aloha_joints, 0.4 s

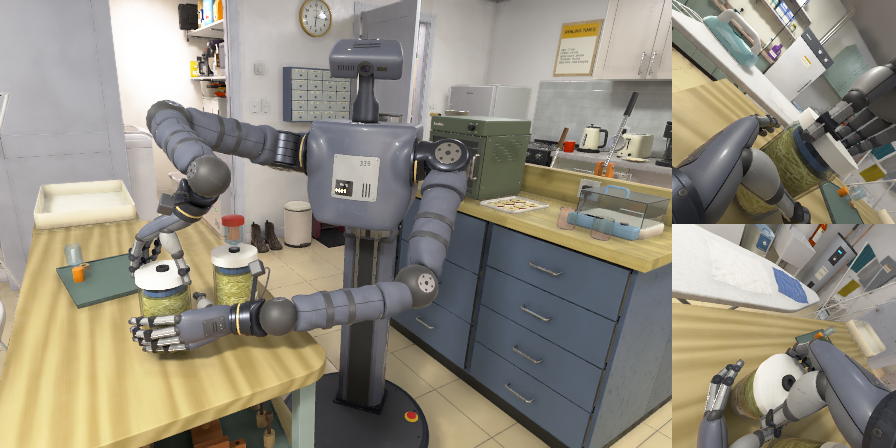R joints 109 31 -114 92 83 -104 139, 564 -248 157, 0 0 -100, 10 -100 0, 91, tips 16 -6 125, 22 100 125, 3 101 125, -13 97 122, -27 93 108. L joints 43 -1 -57 64 109 -19 12, 565 -242 86, -26 -96 -9, -97 26 0, 96, tips 15 22 118, 21 -116 119, 4 -116 119, -13 -117 116, -28 -114 95. Torso joints 684. Base. Camera 1146 287 502, -91 -29 -31, -32 95 4
[0.753, -0.019, -0.999, 1.109, 1.904, -0.329, 0.210, 1.00, 0.015, 0.022, 0.118, 0.021, -0.116, 0.119, 0.004, -0.116, 0.119, -0.013, -0.117, 0.116, -0.028, -0.114, 0.095, 1.906, 0.547, -1.996, 1.597, 1.441, -1.823, 2.423, 0.95, 0.016, -0.006, 0.125, 0.022, 0.100, 0.125, 0.003, 0.101, 0.125, -0.013, 0.097, 0.122, -0.027, 0.093, 0.108, 0.684, 0.000, 0.000, 0.000]

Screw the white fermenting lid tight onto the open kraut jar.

[0.751, -0.016, -1.002, 1.115, 1.902, -0.326, 0.213, 1.00, 0.015, 0.022, 0.117, 0.021, -0.116, 0.118, 0.004, -0.116, 0.120, -0.013, -0.117, 0.115, -0.028, -0.114, 0.095, 1.962, 0.572, -2.007, 1.650, 1.426, -1.793, 2.334, 0.79, 0.017, 0.043, 0.124, 0.019, 0.071, 0.126, 0.005, 0.082, 0.125, -0.012, 0.088, 0.123, -0.028, 0.095, 0.108, 0.684, 0.000, 0.000, 0.000]
